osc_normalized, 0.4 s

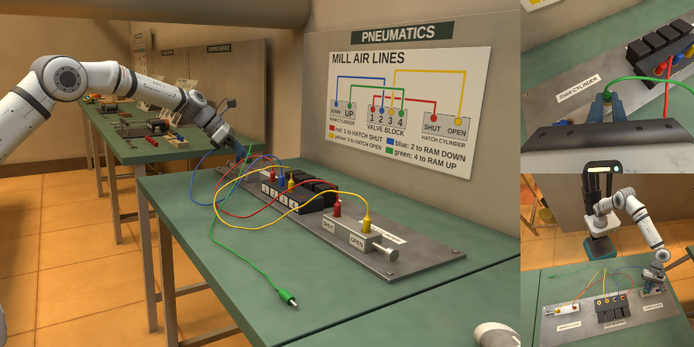R 844 -44 89, 54 -47 -69, -66 -75 -1, 13. Camera 101 -917 362, 65 71 -27, 74 -67 1

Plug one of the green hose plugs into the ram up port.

[0.008, -0.001, -0.047, -0.057, -0.041, 0.000, 1.00]
